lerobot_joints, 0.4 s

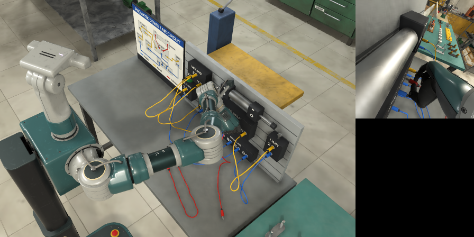R joints 94 20 -107 73 65 -94 151, 675 -128 194, 32 7 -95, 0 -100 -7, 0, tips 19 36 106, 19 56 108, 7 45 63, -11 43 55, -22 42 51. Torso joints 722. Base. Camera -71 -716 1277, 41 53 -74, 79 -61 0
{"j1.pos": 93.5, "j2.pos": 20.3, "j3.pos": -106.7, "j4.pos": 73.1, "j5.pos": 65.0, "j6.pos": -94.2, "j7.pos": 151.3, "grip.pos": 0, "thumb_x.pos": 19.4, "thumb_y.pos": 35.6, "thumb_z.pos": 106.1, "index_x.pos": 19.1, "index_y.pos": 56.1, "index_z.pos": 107.8, "middle_x.pos": 6.8, "middle_y.pos": 44.9, "middle_z.pos": 62.8, "ring_x.pos": -10.6, "ring_y.pos": 43.1, "ring_z.pos": 55.3, "little_x.pos": -22.0, "little_y.pos": 42.2, "little_z.pos": 50.5, "t1.pos": 721.8, "forward.pos": 0.0, "left.pos": 0.0, "turn_left.pos": 0.0}

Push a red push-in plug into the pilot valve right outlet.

{"j1.pos": 93.5, "j2.pos": 20.0, "j3.pos": -106.6, "j4.pos": 72.4, "j5.pos": 65.0, "j6.pos": -94.1, "j7.pos": 150.8, "grip.pos": 0, "thumb_x.pos": 20.4, "thumb_y.pos": 44.6, "thumb_z.pos": 102.0, "index_x.pos": 20.5, "index_y.pos": 47.1, "index_z.pos": 102.5, "middle_x.pos": 6.8, "middle_y.pos": 44.9, "middle_z.pos": 62.8, "ring_x.pos": -10.7, "ring_y.pos": 43.1, "ring_z.pos": 55.2, "little_x.pos": -21.5, "little_y.pos": 41.7, "little_z.pos": 50.4, "t1.pos": 721.8, "forward.pos": -0.1, "left.pos": 0.0, "turn_left.pos": 0.0}
